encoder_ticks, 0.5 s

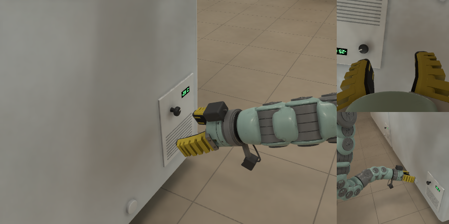R joints -42 -10 -5 29 -65 -15 51, 530 68 303, 90 -5 -42, -7 96 -26, 60. Torso joints 115. Camera 260 540 698, 48 -69 -54, -84 -54 -5
1571,1929,1995,2384,1304,1879,2633,60,115

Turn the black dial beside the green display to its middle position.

1546,1925,2074,2356,1199,1874,2898,55,115
